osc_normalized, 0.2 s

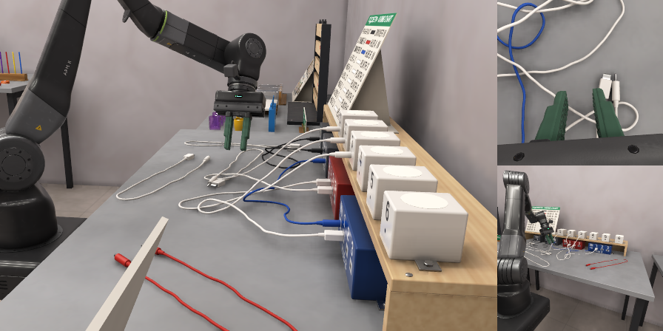R 522 118 96, -5 -45 -89, -99 13 -1, 26. Base. Camera 642 -938 362, -8 96 -28, 100 9 1

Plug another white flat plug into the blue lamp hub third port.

[-0.129, 0.048, -0.075, 0.003, 0.000, -0.288, 0.47, 0.000, 0.000, 0.000]
